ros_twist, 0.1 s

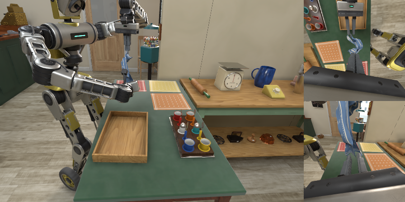R 441 -1 204, -42 89 -18, 84 46 30, 18. L 399 45 382, 0 0 -100, -98 -21 0, 2. Base. Camera 909 -700 543, -38 80 -46, 89 45 4

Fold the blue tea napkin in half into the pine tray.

right_twist: {linear: {x: -0.014, y: 0.008, z: -0.004}, angular: {x: 0.00, y: 0.00, z: 0.00}}
right_gripper: {position: 0.018}
left_twist: {linear: {x: 0.000, y: 0.000, z: 0.000}, angular: {x: 0.00, y: 0.00, z: 0.00}}
left_gripper: {position: 0.000}
cmd_vel: {linear: {x: 0.000, y: 0.000}, angular: {z: 0.00}}
